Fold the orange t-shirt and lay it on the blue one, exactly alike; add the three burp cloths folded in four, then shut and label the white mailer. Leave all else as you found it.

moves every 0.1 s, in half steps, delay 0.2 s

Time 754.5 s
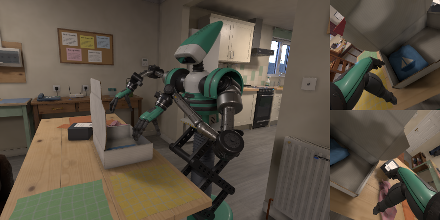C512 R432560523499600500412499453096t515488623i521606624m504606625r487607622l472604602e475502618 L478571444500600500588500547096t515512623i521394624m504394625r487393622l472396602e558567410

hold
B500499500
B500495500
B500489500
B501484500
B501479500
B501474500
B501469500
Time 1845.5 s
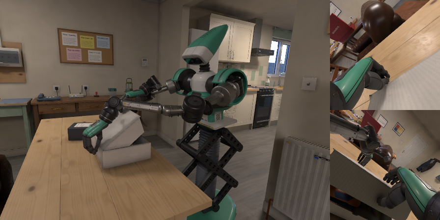C512 R449553481471594483419466452054t515512624i521581625m504581625r488582621l473583609e463544580 L423584431505600502588495547000t515458623i521449626m504450625r487449622l472447609e527539439

R497514498497500505500
R498514499497500505500t502506500
R498516499497502505500
R500516500497502505500
R500514500497500505500
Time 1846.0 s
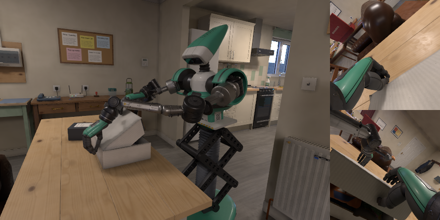C512 R449556481467593481420462453054t515512624i521581625m504581625r488582621l473583609e464546581 L423584431505600502588495547000t515458623i521448626m504450625r487449622l472447609e527539440

R500514500497500505500
R500516500497500505500 Li500502499
R500516500497500505500
R500514500497500505500
R500514500497500505500
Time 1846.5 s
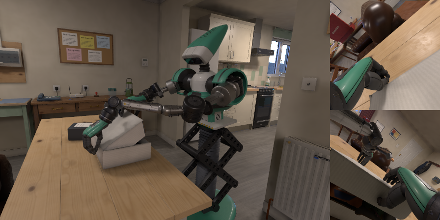C512 R450559481464591479422458454054t515512624i521581625m504581625r488582621l473583609e465548583 L423584431505600502588495547000t514458623i522448626m504450625r487449622l472447609e527539440

R502514501497500505500
R500514500t503505501 Li499503499
hold
R497504498
Rt503505500 Lt501499500
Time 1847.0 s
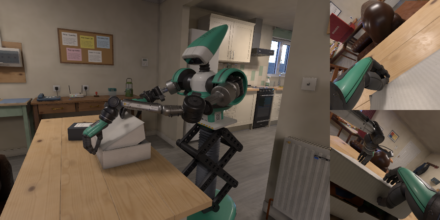C512 R450562482461589477423455455053t515513624i521581625m504581625r488582621l473583609e465550585 L423584431505600502588495547000t514457623i522448626m504450625r487449622l472447609e527539439

hold
R497504498
R498508499496502502500
R499512502
R499514502498502503500t503505499 Li500503499
R498514499
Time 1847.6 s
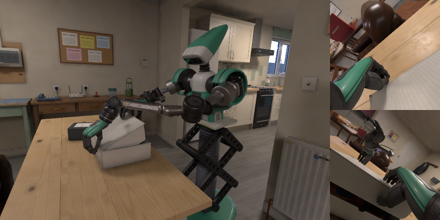C512 R451563482461589477423454455054t515512625i521581625m504581625r488582621l473583609e466550585 L423584431505600502588495547000t514457623i521448626m504450625r487449622l472447609e527539439

R500514500
R500514500499500502500t501504500e500500504
R500514500498500503500
R498512499
R498514499
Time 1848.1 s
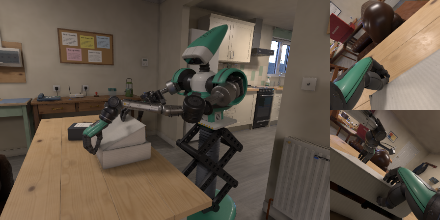C512 R451566482459588476424452456054t516512624i521582625m504581625r488582621l473583609e466551586 L423584431505600502588495547000t514457623i522448626m504450625r487449622l472447609e527539439

R500514500499500502500t501505500
R500514500
R500514500499500502500t500505500
R498514499499500502500t500506500i500499500
R498514499499500502500
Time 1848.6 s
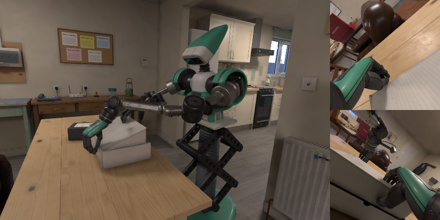C512 R452569483457587475425451457056t516511624i521582625m504582625r488582621l473583609e467552587 L423584431505600502588495547000t514457623i522448626m504450625r487449622l472447609e527539439

R498512499m499499500
R498508499t500507500
Rt500506500m500499500r500498500l500499500
Rt500508500i500497500m500498500r500495500l500495500
Rt501509500i500496500
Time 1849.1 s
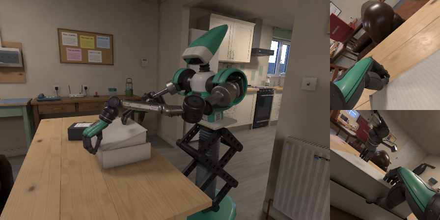C512 R452571483456586474425449457057t515510625i521582625m504583625r488582621l473583609e468553588 L423584431505600502588495547000t514457623i522448626m504450625r487449622l472447609e527539439

Rt500507500i500497500r500498500l500498500
R497502501t500502500i500499500m500499500r500501500l500502500
R501502503t500499500i500501500m500501500r500503500l500504500
R502502504502500497500t500499500i500502500m500502500r500504500l500504500
R503502502504500493500t500499500i500503500m500503500r500504500l500504500
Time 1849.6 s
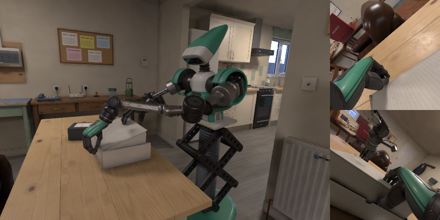C512 R452571483456586475425450457058t515509625i521582625m504582625r488579622l473580609e468553588 L423584431505600503588495547000t514458623i522448626m504450625r487449622l472447609e527539439

R503500502506502490500t500497500i500503500m500503500r500504500l500504500
R505500503507500488500t500494500i500506500m500506500r500508500l501505500
R505500503507500488500t500489500i500512500m500511500r500513500l500508498 Lt501498500i499504499
R505502503507500488500t500492500i500513500m500512500l500507498
R506504501507500488500i500510499m500510499l499507497
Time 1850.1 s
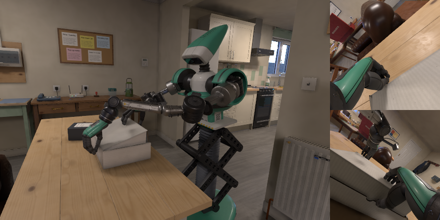C512 R454571484463590479422457455069t515505625i521589625m504589625r488587622l473588609e467553587 L423584431505600503588495547000t514458623i522448626m504450625r487449622l472447609e527539439

R505504503507500488500i500502500e495492492
R505504503507500488500i500497500m501502500
R505508503508500486500i500495501m501500501 Lt501498499i500503499
R503510502507500488500i500494501m501498501
R503510502506500490500i500493501m500496501
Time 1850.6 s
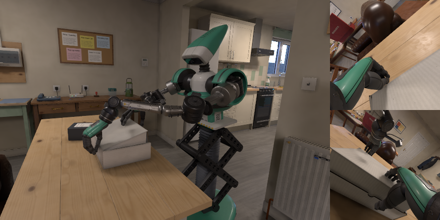C512 R456572484473595484417469453088t515498625i521601625m504602624r488597621l473593608e467552585 L423585431505600502588495547000t514458624i521449626m504450625r487449622l472447609e527539439

R503510502505500491500i500493501m500495501
R502510501505500491500i500493501m500495501
R502510501504500493500i500494501m500494501
R502510501503500495500m500494500
R503510499503500495500
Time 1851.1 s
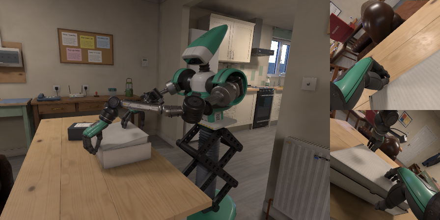C512 R456575485481598489415478452085t515498625i521596625m504599625r488596621l473594608e467552584 L423585431505600502588495547000t514459624i521449626m504451625r487449622l472447609e527539439

R503510499503500495500m500494500
R503510502
R503510502i500499500m500495500
R502508501
R502506501i500501500
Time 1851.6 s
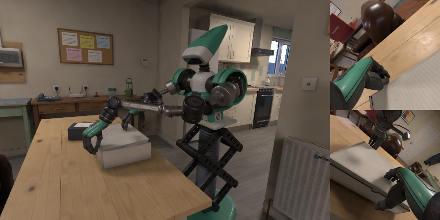C512 R457577485484598491415482451082t515498625i521593626m504596625r488596621l473594607e467552584 L423585431505600502588495547000t514459624i521449626m504451625r487449622l472447609e528539439

R502506501
Ri500502500
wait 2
Ri500501500
R500506500
R500508500
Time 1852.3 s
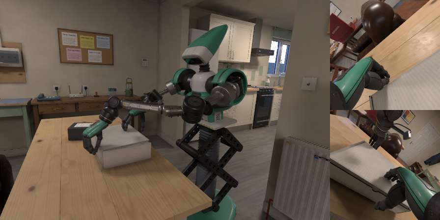C512 R457577485484598491415482451082t515498625i521595626m504596625r488596621l473594607e467553584 L423585431505600502588495547000t514459624i521449626m504451625r487449622l472447609e528539439

hold
R502506501
R502508501
R500508500
R500508500m500498501
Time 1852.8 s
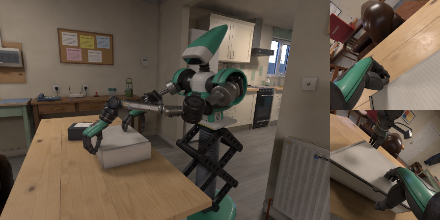C512 R457579485484598491415482451083t515498625i521596626m504595625r488596621l473594607e467553584 L423585431505600502588495547000t514459624i521449626m504451625r487449622l472447609e528539439

hold
R502506501
R500506500
R500508500
hold
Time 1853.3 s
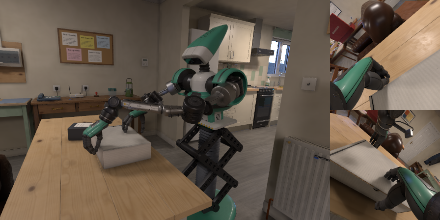C512 R457580485484598491415482451082t515498625i521596626m504595626r488596621l473594607e468554584 L423585431505600502588495547000t514459624i521449626m504451625r487449622l472447609e528539439

R500506500m500499501
hold
Rm500500501
Rm499500500
hold
R499506502
R499502502m500500501 L497496498
R499494502502500497500m500500501 L493488496
R499486502 L491482495
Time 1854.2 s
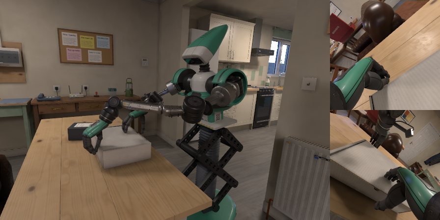C512 R457580485484598491415481451083t515498625i521596626m503596625r488596621l473594607e468554584 L423585431505600502588495547000t514458624i521449626m504451625r487449622l472447609e527539439

R501478503502498497500 L491478495
R501474503m500500499 L495474497499502502500
R500474504e493486500 L499470497
R499478506499500502500e494486506 L504470498500504504500
R496478507498498503500 L504470498500504504500
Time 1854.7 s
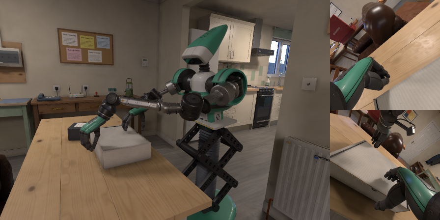C512 R457576486486599492415484450083t515498625i521596626m504596626r488596621l473594607e467553584 L421580430504600502588495546000t514459624i521449626m504451625r487449622l472447609e526536440

R495480509 L505472499498504503500
R491482511499500502500 L507472500498504503500
R490484513499500502500 L508476498
R493486512499498502500 L508478498499502502500
R495490509 L506484501
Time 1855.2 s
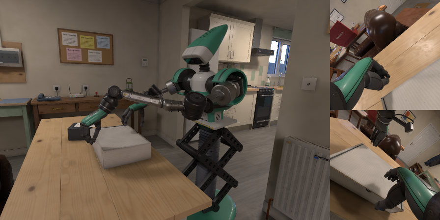C512 R455571488484598491416482450083t515498625i521596626m504596625r488596621l473594607e466550586 L422572430501600501590499543000t514459624i521449626m504451625r487449622l472447609e528535437

L503492502
hold
hold
hold
Rt500499500i500502500m501501500r500499500
Rt500496500i501505500m501504501r500483498l500496501
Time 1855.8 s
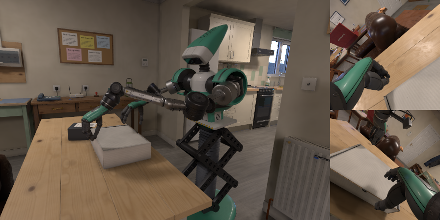C512 R454569490483598490416481449083t515498625i521596626m504596625r488596621l473594607e466549588 L423568429500600500590500543000t514459624i521449626m504451625r487449622l472447609e529535435

Rt500492499i502507499m502507500r501454481l504467500
Rt500491499i502507499m502509500r502447456l507446480
Ri502505499r502464450l506452455
Rm501504500r501487466l503477455
Rr501498488l500498471
Rr500500498l500502492
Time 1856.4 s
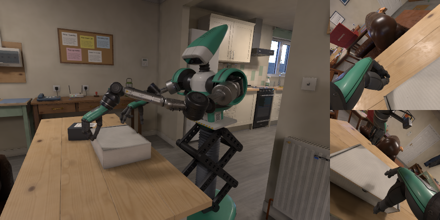C512 R454569490483598490416481449096t515489623i523605625m506605625r489541582l479541590e466549588 L423568429500600500590500543000t514459624i521449626m504451625r487449622l472447609e529535435

R499498502t500502501i500497501m500498500r500500496l500501496 L500498500500502500500
R492494509498500503500t500508501i500492501m500492500 L504494500499504502500t501502500i500498500m500495501r500495500l500496501
R487490518496498507500t500511501i500488501m500488500 L509488501499504502500t501511501i500489500m499486501r500487501l500488501
R483488525494498506500t500513501i500488500m500488500 L511484502499506502500t501517501i500484501m500483501r500481501l500484500
R482488526494498506500t500512500i500490500m500488500 L511484505499508502500t500515501i500487500m501488500r500487500l500490499
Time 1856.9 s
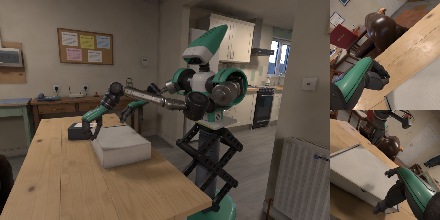C512 R453568490483598489416480449096t515490624i524602625m506603625r490540567l479539560e466548590 L423568429499600500591501541000t514459624i521449626m504450625r487448622l472446609e530535435

R479488527495496509500t500512500i500489500m500488500 L512486503499508502500i500490500m501491500r500492499l501493499
R475490529495496509500t500512500i500489500m500488500 L513486501499506502500i500495499r500497499l500495500
R474492531494496510500t500513500i500490500m500488500 L513488501499506502500
R473494533491496511500t500511500i500489500m500488500 L514490504499508502500l500497500
R471496536490496513500t500510500i500490500m500490500 L516490505501508503500
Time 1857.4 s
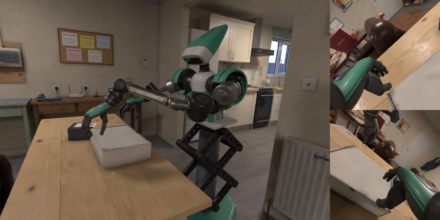C512 R448565497476596484420471448059t515509624i524583626m506584626r490540566l479539560e467546601 L426564430498600499593503536029t515476625i521432626m504431626r487430622l473430609e533535431

R467498539490496513500t500502500i500494500m500495500 L515490502501506503500
R467498539490494513500t500502500i500496500m500497500e525468567 L514492504500504500500
R464498539489494514500 L516494505500506500500
R463498541489494514500t500505499i500496499m500496499r500501499l500500499 L516494505500506500500
R463498541487494513500t500501500i500499500m500499500r500501500 L517496503500506500500
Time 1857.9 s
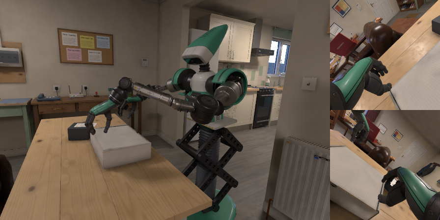C512 R439564507466590475426457447036t515520625i524571626m506571626r490540566l479539560e473541618 L430562431496600499595504530031t515476625i521430625m504430626r487430622l472427609e537536428

R463500538487494513500t500504499i500498499m500498499r500500499 L517496503500506500500
R460502534488494516500t500501500i500501500m500501500r500500501l501500500 L516496505499506502500
R459504533487496518500t500501500i500501500m500501500 L514496504499506502500
R459510533485494517500 L514498504500506500500
R456518534485494514500 L513496506502506501500
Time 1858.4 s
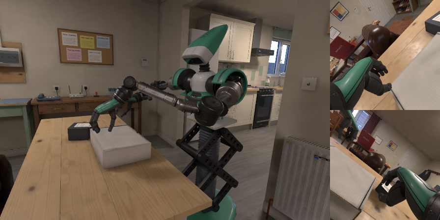C512 R428563517455581463437442449029t515524624i524568625m506568625r490540566l478539559e482532632 L434560432495600498597506524031t515476625i521430625m504430626r487430622l472427609e541538425

R454524533485494514500 L513496506502506501500
R456528530485494517500 L512498503500506500500
R457530525485494517500 L512500503500506500500
R459530517486494515500 L511498505500506500500
R462530509486496515500 L511498505500506500500
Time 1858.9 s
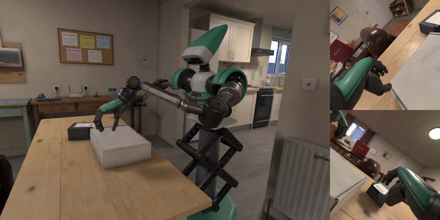C512 R416568526446568450449427454031t515524624i524569625m506570625r490540567l479539559e487530636 L438560433494600499598506519031t515476625i521430625m504430626r487430622l472427609e545538423

R467528501487496513500e494542480 L509498505499506502500
R472524492488496512500 L510500503
R473520486491496511500 L508500502500504500500
R475518483493498508500 L507500504e506494494
R476516481494498506500 L507498504500504500500
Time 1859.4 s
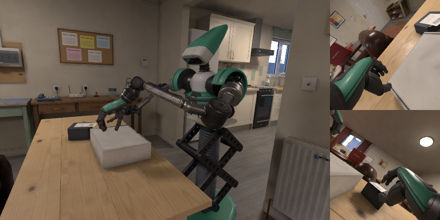C512 R406576528441555441461416462031t515524624i524569625m506570625r490540567l479539559e486541632 L441560434493600498599507514031t515476625i521430625m504430626r487430622l472427609e548539422

R477516479495498504500 L507498504
R478514478495500504500 L505500503502502501500
R482512480495500504500 L505500503501502498500
R488508488 L504498500501502498500
L502498501
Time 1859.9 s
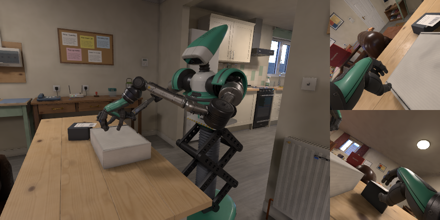C512 R399581522439548437466412466031t515524624i524569625m506570625r490540567l479539559e483550624 L442560435492600499599508511031t515476625i521430625m504430626r487430622l472427609e549539420

hold
hold
L500500500
R501500498
R498500496
R494498494
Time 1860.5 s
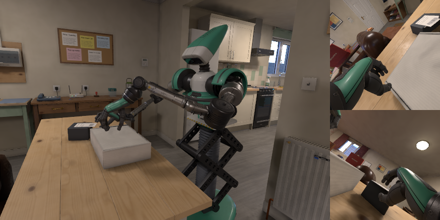C512 R398582521439547436467412466031t515524624i524569625m506570625r490540567l479539559e482552622 L443560435493600500599507510031t515476625i521430625m504430626r487430622l472427609e549539420

R492498493
R492500493
R494500491
R494498491
R494498491
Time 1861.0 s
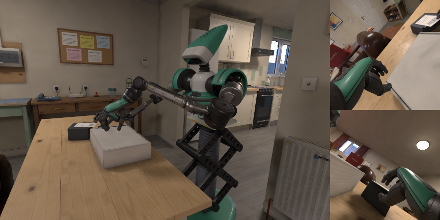C512 R396582519439547436467412466031t515524624i524569625m506570625r490540567l479539559e482553620 L443560435493600500599507510031t515476625i521430625m504430626r487430622l472427609e549539420

R492500493
R491500492
R492498490
R494498491
R492500493
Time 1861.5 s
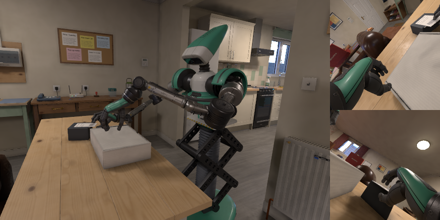C512 R394582517439547436467412466031t515524624i524569625m506570625r490540567l479539559e480554618 L443560435493600500599507510031t515476625i521430625m504430626r487430622l472427609e549539420

R494500491
R494500491502500501500
R492500493
R496498495
hold
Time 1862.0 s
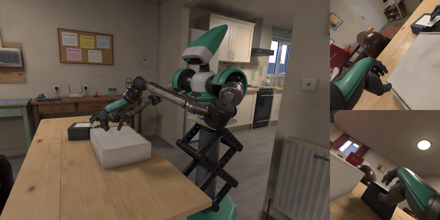C512 R392582514439547436468412466031t515524624i524569625m506570625r490540567l479539559e479555615 L443560435493600500599507510031t515476625i521430625m504430626r487430622l472427609e549539420

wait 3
Rt500501500i500499500m500499500
Rt500504500i500495500m500495500
hold
Rt500504500i500495500m500495500
Rt500504500i500495500m500495500
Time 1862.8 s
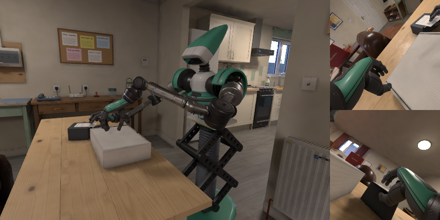C512 R391582514439547436468412466026t515526624i524567625m506567625r490540567l479539559e479555614 L443560435493600500599507510031t515476625i521430625m504430626r487430622l472427609e549539420

Ri500495500m500495500
Rt500503500i500495500m500495500
Rt500503500i500495500m500495500
Rt500504500i500495500m500495500
Rt500504500i500495500m500495500
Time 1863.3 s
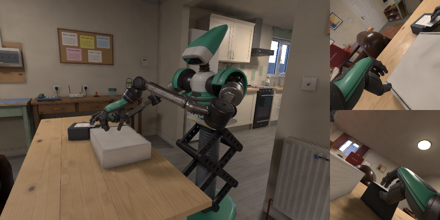C512 R391582514439547436468412466014t515531624i524560625m506560625r490540567l479539559e479555614 L443560435493600500599507510031t515476625i521430625m504430626r487430622l472427609e549539420

Rt500504500i500494500m500495500
Rt500504500i500499500m500500499
Rt500504500m500501499
Rt500504500
Rt499500500i499497499
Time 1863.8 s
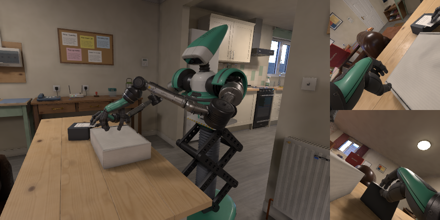C512 R391581514439547436468412466004t515536624i524555626m506555625r490540567l479539559e479555614 L443560435493600500599507510031t515476625i521430625m504430626r487430622l472427609e549539420

Rt500505498i499494498m500497499r500500499
Rt501510496i498491497m500494498r500500497l500500498
Rt501513495i498491497m499493497
Rr500500497l501500497
Rr500500497
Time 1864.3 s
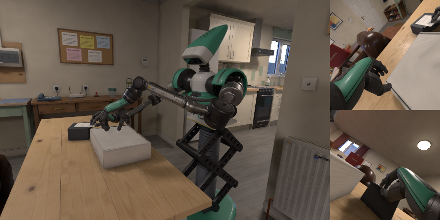C512 R391582514439547436468412466000t515539623i524555626m507555625r490540565l479539558e479555614 L443560435493600500599507510031t515476625i521430625m504430626r487430622l472427609e549539420

Ri498491497l501501497
Rm500495498r500500497
Rt501510497r500500497l500500498
Rl500500498
Rr500501497l500500498
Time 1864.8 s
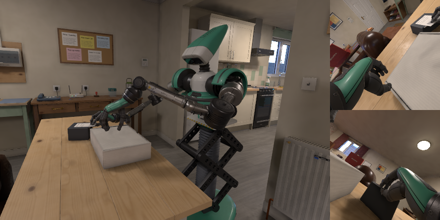C512 R391581514439547436468412466000t515540623i524554626m506554624r490540561l479540555e479555614 L443560435493600500599507510031t515476625i521430625m504430626r487430622l472427609e549539420

hold
hold
Ri498491496r500501498l500501499
hold
hold
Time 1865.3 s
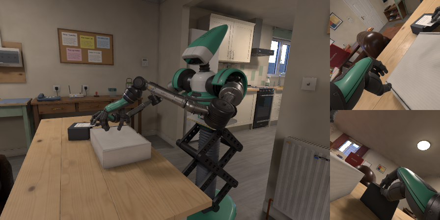C512 R391581514439547436468411466000t515540623i524554626m506554624r490541558l479540552e479555614 L443560435493600500599507510031t515476625i521430625m504430626r487430622l472427609e549539420

Rr499501499l500501499
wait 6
R500502500
R500498500
R500496500
R500494500
